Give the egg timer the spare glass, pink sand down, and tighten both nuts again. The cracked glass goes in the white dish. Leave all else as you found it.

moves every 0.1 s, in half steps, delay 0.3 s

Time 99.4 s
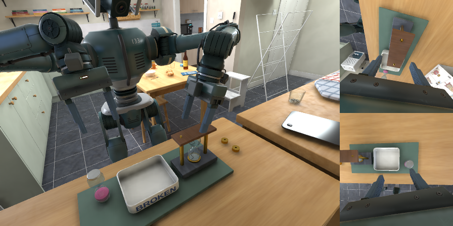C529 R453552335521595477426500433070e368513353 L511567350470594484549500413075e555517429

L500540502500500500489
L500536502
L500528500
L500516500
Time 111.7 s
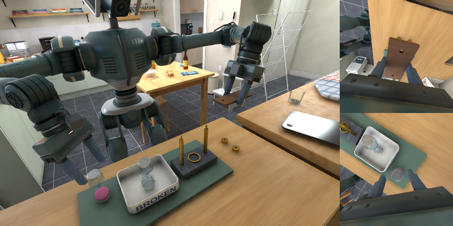C529 R447579322532594492474500403060e359529354 L548566380470594483549500413051e569520464

R500526502500500500500
R500512500
hold
hold
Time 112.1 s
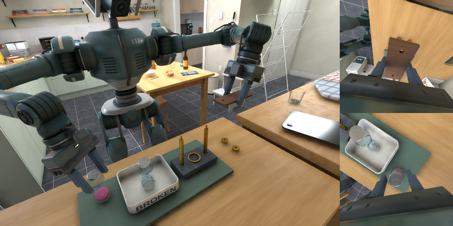C529 R447588322532594491474500403053e359532354 L548566380470594483549500413051e569520464

R500500500500500500483
hold
hold
hold
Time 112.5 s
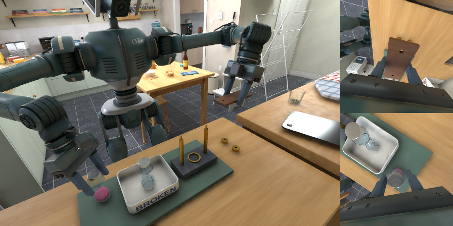C529 R447589322532594491474500403053e359532354 L548566380470594483549500413051e569520465

hold
hold
R500482500
R502460500
R508434505
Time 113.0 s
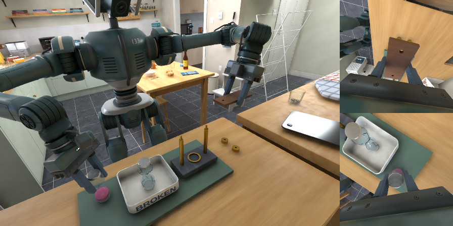C529 R447589322532594491474500403039e359532354 L548566380470594483549500413051e569520465

R521422514
R551432535500496500500
R579454556500492500500e556470481
R596474570500490500500
